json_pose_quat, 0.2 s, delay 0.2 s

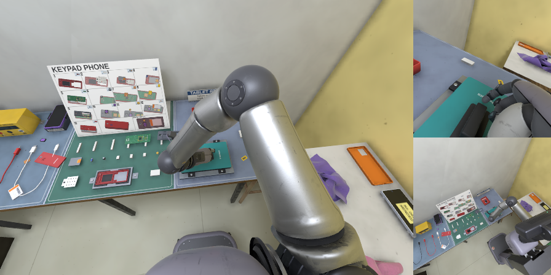R 440 -25 878, 50 0 -86, 1 -100 0, 46, tips 13 0 102, 12 80 103, 5 37 62, -8 34 55. Base. Camera 122 -8 1441, 57 -6 -82, -11 -99 0
{"arm": {"position": [0.440, -0.025, 0.878], "rotation": [0.000, -0.965, -0.006, -0.261], "gripper": 0.046, "thumb": [0.013, 0.000, 0.102], "index": [0.012, 0.080, 0.103], "middle": [0.005, 0.037, 0.062], "ring": [-0.008, 0.034, 0.055]}, "base": [0.000, 0.000, 0.000]}

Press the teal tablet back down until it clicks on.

{"arm": {"position": [0.439, 0.005, 0.881], "rotation": [0.002, -0.994, -0.011, -0.112], "thumb": [0.013, 0.000, 0.103], "index": [0.013, 0.079, 0.103]}}
